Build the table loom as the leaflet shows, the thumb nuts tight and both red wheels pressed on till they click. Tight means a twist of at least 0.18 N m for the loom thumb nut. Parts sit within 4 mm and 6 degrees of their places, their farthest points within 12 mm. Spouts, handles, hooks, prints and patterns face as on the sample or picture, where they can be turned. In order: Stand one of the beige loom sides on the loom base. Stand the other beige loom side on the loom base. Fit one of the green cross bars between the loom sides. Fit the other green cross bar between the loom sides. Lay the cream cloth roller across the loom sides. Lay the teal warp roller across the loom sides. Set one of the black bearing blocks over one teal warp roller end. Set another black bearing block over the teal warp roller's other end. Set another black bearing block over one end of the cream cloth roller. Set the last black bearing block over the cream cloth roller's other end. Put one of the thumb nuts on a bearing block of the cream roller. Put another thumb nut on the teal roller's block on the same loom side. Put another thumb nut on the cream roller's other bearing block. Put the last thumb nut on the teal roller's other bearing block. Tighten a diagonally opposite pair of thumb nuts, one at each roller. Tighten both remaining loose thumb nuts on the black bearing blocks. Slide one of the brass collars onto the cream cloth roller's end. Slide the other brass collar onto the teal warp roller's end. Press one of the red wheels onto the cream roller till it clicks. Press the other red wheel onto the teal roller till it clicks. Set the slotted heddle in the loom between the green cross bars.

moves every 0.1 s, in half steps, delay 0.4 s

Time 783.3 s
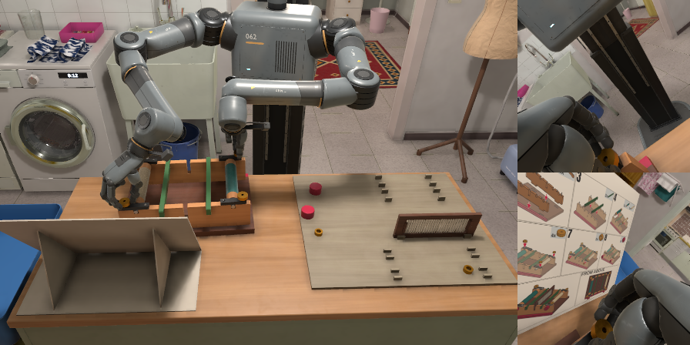C537 R416675458496600496415495447021t516528623i525564624m506566624r487540559e404613558 L487676519500600505505505400020t518473623i525437625m506436624r487460559e570620512

Rt501503500i500499500m500499500 Lt499495499i500502499m500502499
R498500500498496498500t500500501i500499500m500500499r500499501 L494502501498496500500t500501500i500499500m500499500r500501500
R498498500498490498500t500499500i500501500m500501500 L494500501498490500500t500501500r500501501
R500496500500484500500t500499500i500502500m500502500 L496496501500484500500t500502500i500498500m500498500
R500496502500466500500t500498499i500502500m500502500 L498496502500458500500t499502500i500498500m500497500
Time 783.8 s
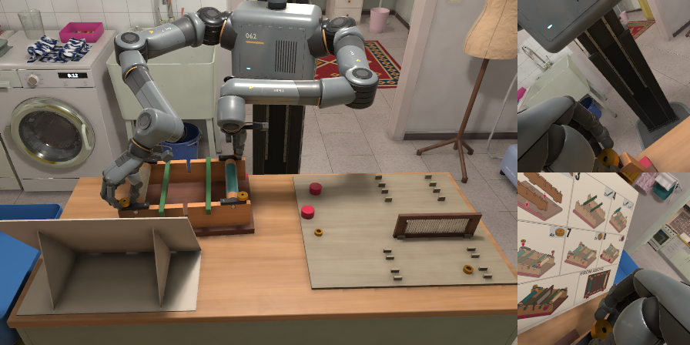C537 R416675458496600497415495447022t516527623i525565624m506566624r487541557e405613557 L487677519500600505504505400020t518473623i525437624m506436624r487458558e569619512

R500498502500442500500t500496500i500504500m500504500 L500498502498426500500t499503500i500496500m500496500
R499498504500430500500t501496500i500505500m500504500r500500504 L504498503500408500500t499505500i501493500m500495500r500500504e589490514
R499498506500426500500t501497500r500499506 L503498505500404500500t499503500m500496500r500501506
R499500504500428500500t501499500r500500507e478480536 L501500504500404500500t499501500i500497500
R498500502500430498500r500500505 L499500504500408500500r500500504
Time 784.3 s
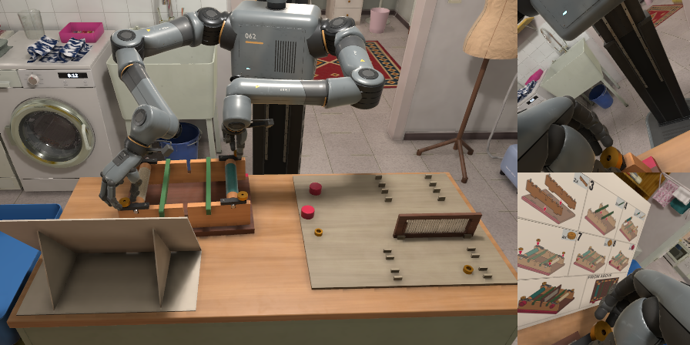C537 R416675458497600496428495430027t516524624i525567625m506568624r487540558e402612561 L486676519499600504529504404027t518476623i525433625m506433624r487459558e573620512

R498500502500432498500 L500502502500412502500r500500503
R497504504500436500500r500500502 L502504500500416502500
R497504504500446500500 L502506500500428502500
R500502502500468500500 L500504500500458502500
R500502500500488500500 L500502500500486502500
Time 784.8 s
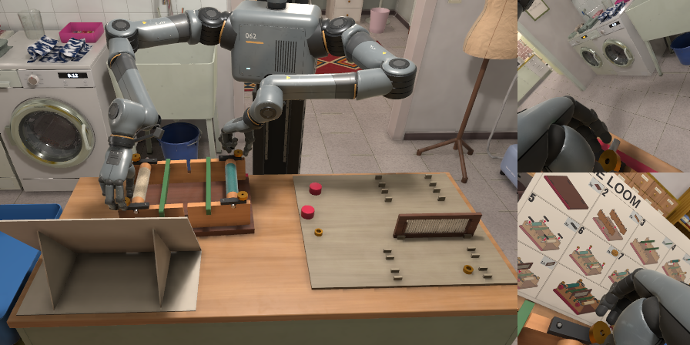C537 R416674459500600495488495401034t517521624i526572625m506572625r487540565e396608570 L486676520497600502592503462035t517479623i526428625m506428624r487460565e595615517

R500502500 L500500498
hold
hold
Rt500501500 Li500501500
R500500500500502500500t500505500i500495500m500495500 L502500500t500495500i500505500m500505500
